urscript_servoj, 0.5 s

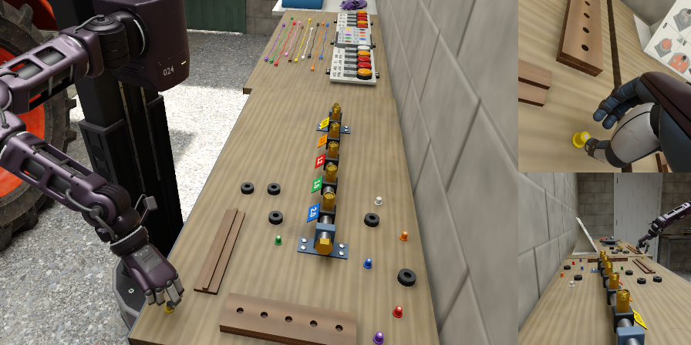R joints 86 89 -115 99 59 -29 40, 426 -459 886, 0 0 -100, 99 -16 0, 19, tips 13 24 104, 20 56 105, 5 56 105, -8 34 54, -18 33 49. Torso joints 698. Base. Camera 784 -764 1495, -38 71 -60, 88 48 0
servoj([1.4946, 1.5508, -2.0074, 1.7248, 1.0235, -0.4975, 0.7041])
rq_move(196)
set_thumb([0.013, 0.024, 0.104])
set_index([0.020, 0.056, 0.105])
set_middle([0.005, 0.056, 0.105])
set_ring([-0.008, 0.034, 0.054])
set_little([-0.018, 0.033, 0.049])
set_torso([0.698])
set_base([0.000, 0.000, 0.0000])

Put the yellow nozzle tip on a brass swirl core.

servoj([1.4250, 1.5015, -2.0371, 1.6733, 0.9204, -0.4099, 0.8241])
rq_move(195)
set_thumb([0.013, 0.023, 0.104])
set_index([0.020, 0.055, 0.105])
set_middle([0.005, 0.055, 0.105])
set_ring([-0.008, 0.034, 0.056])
set_little([-0.018, 0.033, 0.050])
